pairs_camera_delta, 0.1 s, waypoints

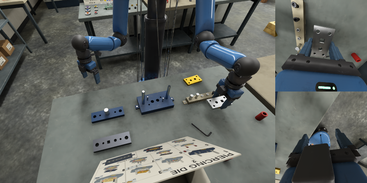R -279 -80 792, -1 68 73, -86 -38 34, 94. L 413 50 661, 3 64 77, 24 74 -63, 56. Base. Camera 645, -3 -64 -77

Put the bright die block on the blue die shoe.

R: position x=+0 y=+0 z=+1 rotation rx=-0.3 ry=-0.2 rz=+0.2 | L: position x=-51 y=-15 z=-26 rotation rx=-0.9 ry=-17.5 rz=-21.3 grip=-10 | base forward=+0 left=+0 turn_left=+0.0
